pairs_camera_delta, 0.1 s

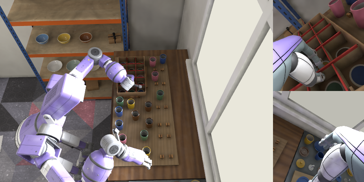R 2 332 1164, 2 56 83, 99 11 -10, 96, tips 15 -12 123, 21 106 124, 4 106 125, -13 107 122. L -37 -43 1782, 1 48 88, -4 88 -48, 3, tips 14 -36 124, 23 -55 125, 5 -54 126, -10 -43 56. Base. Camera 1506, -2 -56 -83

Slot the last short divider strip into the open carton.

R: position x=+0 y=+0 z=+0 | L: position x=+0 y=-5 z=-10 grip=+19 thumb thumb_x=+0 thumb_y=+11 thumb_z=+0 index index_x=+0 index_y=-12 index_z=+0 middle middle_x=+0 middle_y=-13 middle_z=+0 ring ring_x=+0 ring_y=+1 ring_z=+5 | base forward=+0 left=+0 turn_left=+0.0
